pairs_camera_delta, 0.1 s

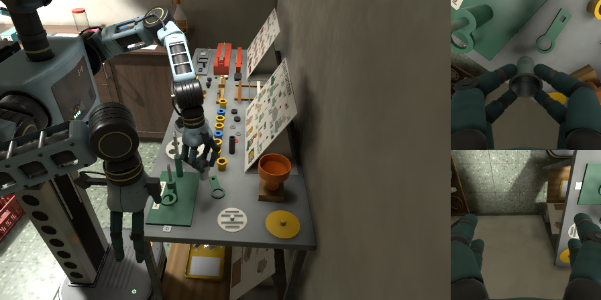R -163 142 585, 0 77 64, 6 -64 77, 112, tips 19 -66 131, 19 66 131, -19 66 131, -19 -66 131. L -68 41 904, 12 84 53, 74 -43 51, 18, tips 19 17 129, 19 -18 130, -19 -18 130, -19 18 130. Base. Camera 1631, 0 -77 -64

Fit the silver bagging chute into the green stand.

R: position x=+0 y=+0 z=+0 thumb thumb_x=+0 thumb_y=+0 thumb_z=+0 index index_x=+0 index_y=+0 index_z=+0 middle middle_x=+0 middle_y=+0 middle_z=+0 ring ring_x=+0 ring_y=+0 ring_z=+0 | L: position x=-58 y=+2 z=-42 rotation rx=+0.1 ry=+13.0 rz=+11.8 grip=-15 thumb thumb_x=+0 thumb_y=-12 thumb_z=-5 index index_x=+0 index_y=+19 index_z=-8 middle middle_x=+0 middle_y=+21 middle_z=-9 ring ring_x=+0 ring_y=-20 ring_z=-9 | base forward=+0 left=+0 turn_left=+0.0
